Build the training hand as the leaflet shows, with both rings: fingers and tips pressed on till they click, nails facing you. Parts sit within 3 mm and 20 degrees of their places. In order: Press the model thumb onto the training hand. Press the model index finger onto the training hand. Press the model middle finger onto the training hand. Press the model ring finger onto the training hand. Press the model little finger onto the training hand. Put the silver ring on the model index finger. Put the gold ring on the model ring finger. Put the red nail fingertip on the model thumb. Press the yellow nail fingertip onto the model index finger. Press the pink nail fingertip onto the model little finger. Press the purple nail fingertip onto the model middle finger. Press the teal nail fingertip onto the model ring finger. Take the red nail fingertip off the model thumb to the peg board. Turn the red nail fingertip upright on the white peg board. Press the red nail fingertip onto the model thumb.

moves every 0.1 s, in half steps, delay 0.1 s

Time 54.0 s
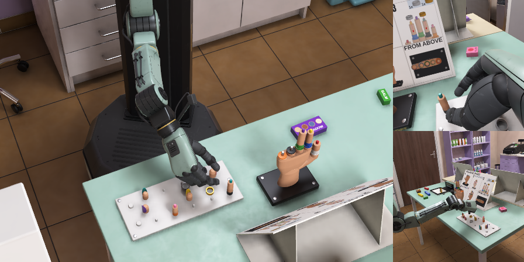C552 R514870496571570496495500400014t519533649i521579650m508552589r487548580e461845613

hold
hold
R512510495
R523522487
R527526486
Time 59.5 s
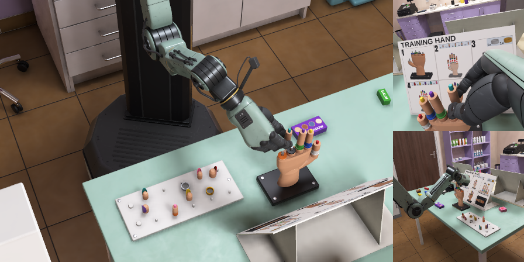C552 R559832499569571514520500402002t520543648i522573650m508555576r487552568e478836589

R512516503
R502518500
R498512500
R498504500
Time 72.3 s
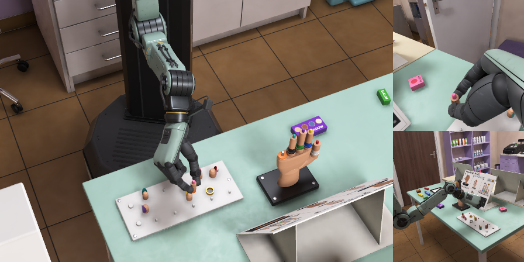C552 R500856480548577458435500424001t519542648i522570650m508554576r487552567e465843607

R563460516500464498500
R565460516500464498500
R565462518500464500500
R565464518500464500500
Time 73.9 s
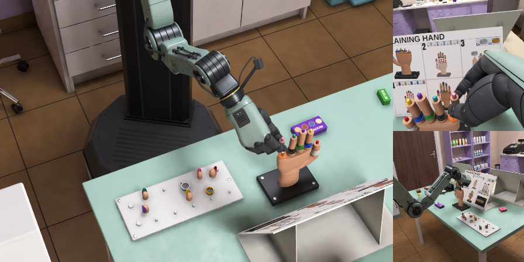C552 R555834496564577508512500401001t520542648i522570650m508554576r487552567e478836589

R506520502
R500516500
hold
R500502500
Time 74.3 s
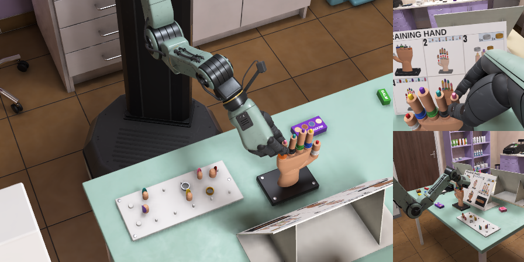C552 R556838497564577508512500401001t520542648i522570650m508554576r487552567e478836590

hold
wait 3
R500502500
R500504500
R500506500
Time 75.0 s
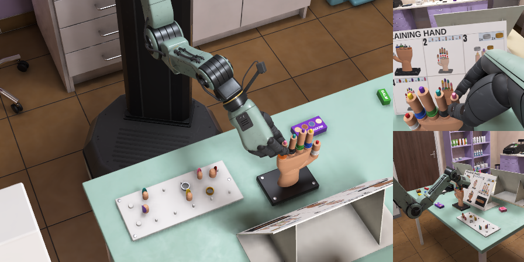C552 R556839497564577508511500401001t520542648i522570650m508554576r487552567e478837591

R500508500
R500508500
R500506500
R500504500
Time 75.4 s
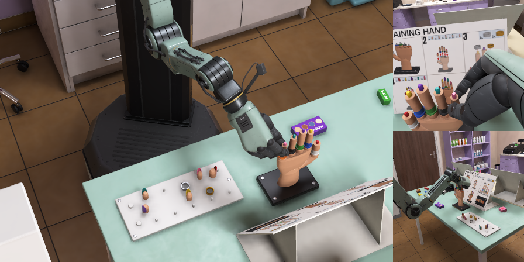C552 R556840497564577508512500401001t520542648i522570650m508554576r487552567e478837591

hold
hold
hold
R500504500t503518494i502482493r500499500
R500506500t504520493i503480492
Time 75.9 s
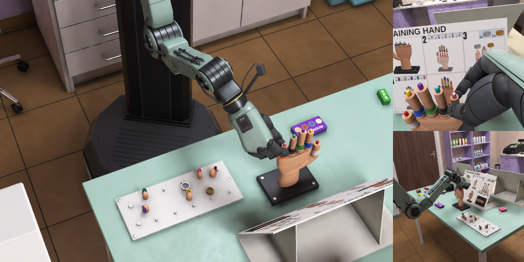C552 R556841497564577508511500401001t520542648i522570650m508554576r487552567e477837591

R500508500
R500508500t504521493
R500510500
R500512500
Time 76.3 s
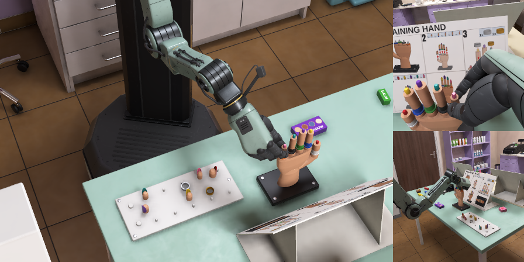C552 R556842497564577507512500401001t521542648i522569650m508554576r487551568e477837592

R500518500
R500522500
R500524500
R502526500t500520493
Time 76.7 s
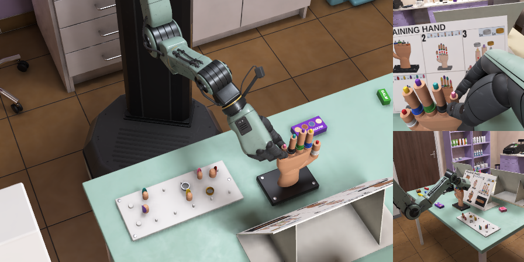C552 R556843497565576507512499401001t522542648i522569650m508554576r487551567e477837592

R502526500502500502500
R502524500
R502518500
R502510500
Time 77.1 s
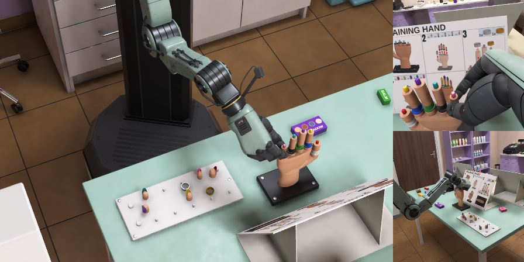C552 R556843497565576507512499401001t522542648i522569649m508554576r487551567e477838593

R502504500
R502498500
R500494500
R500494500
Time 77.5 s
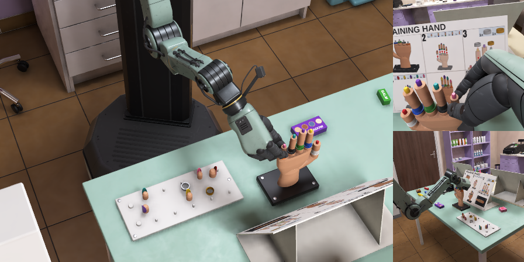C552 R556842497564577508512500401001t521542648i522569650m508554576r487551567e477837592

R500494500
hold
hold
Rt502518494i503484494
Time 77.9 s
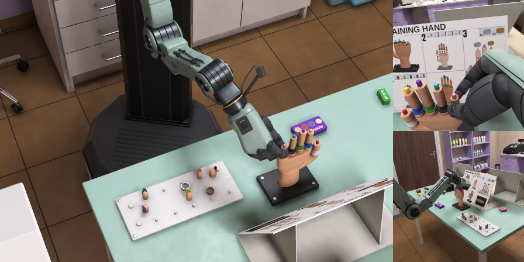C552 R556842497564577508512500401001t520542648i522569650m508554576r487551567e477837592

Rt501504500i500501501m500499502
Rt500483504i498529504m500500502r500499503
Rt498461502i497541502m500500506r500499506
Rt499453499i498540499m500499510r500499506
Rt500462496i500529495m500498509r500499507
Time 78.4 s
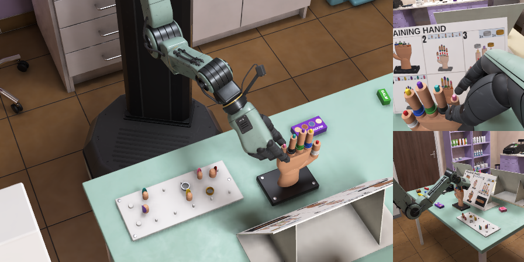C552 R556841497564576507512500401042t519517652i519602653m508554580r487550572e477837592

Ri501518496m500500506r500499506
Rt501491498m500500503r500499505
Rm500500502r500499503
hold
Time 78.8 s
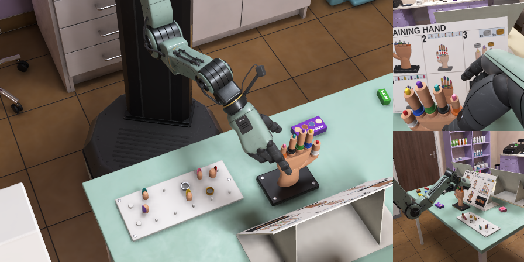C552 R556841497564577507512500401082t520488648i520625648m508553589r487549579e477837592

hold
R492488500t500504501i500497501
R482478501t500508501i500493502
R466484500t500511501i500490502
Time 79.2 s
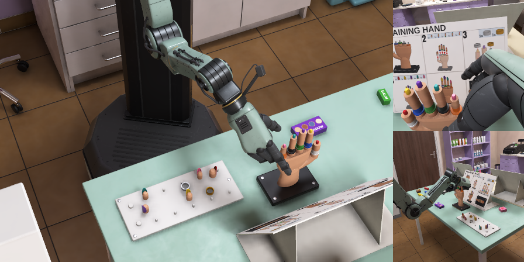C552 R556840497564577507512500401081t520488648i520625648m508552589r487548580e477837592

R452496499500502504500t500511500i500489501
R444508501499506510500t499510500i499490500
R440516501499512516500t499510500i499490499
R436522500499516522500t500509499i500490499
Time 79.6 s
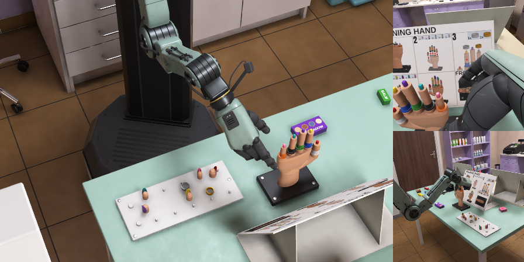C552 R544840497560580505508500400059t520503649i519610650m508552589r487548580e473839594

R436526500501520526500t500510493i500490493
R436530500502522528500t501512486i501490489
R438532500502520530500t502510484i502491484
R440536501502520530500t502506488i503491487
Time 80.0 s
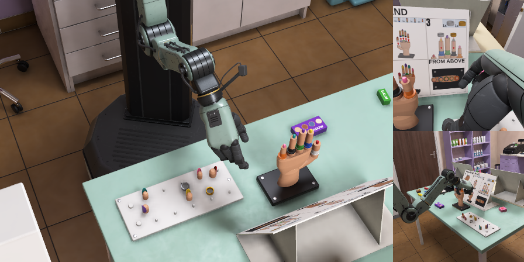C552 R529846497544590497493500400036t520518639i520595641m508552589r487548580e472840598

R440538501504522530500t502506493i502491492
R440538499506520528500t501508496i501496497
R442540499506520528500t500504498i500497499
R444542499506522528500t500501499i500497500
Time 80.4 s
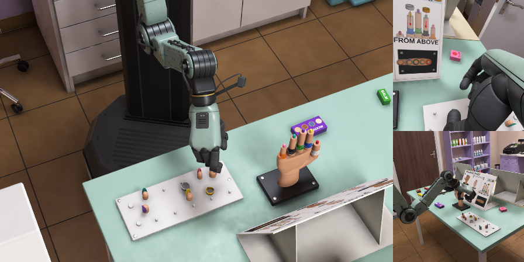C552 R514855497523597495477501403023t522527629i523586631m508552589r487548580e472841599

R446542499508520529500
R448542497507516524500t500502500
R452542497505514518500t500502500i500498500
R458540498505510512500t500505499i501496498m500500497r500500498
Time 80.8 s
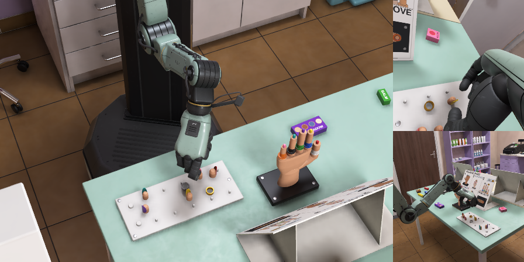C552 R501865496504600499464500407021t522527629i523583631m508552589r487548580e472841599

R464536498t500502500i500501500m500501500r499500500
R474536501i500501500m500500501r500500501
R482534501r500500501
R490518499
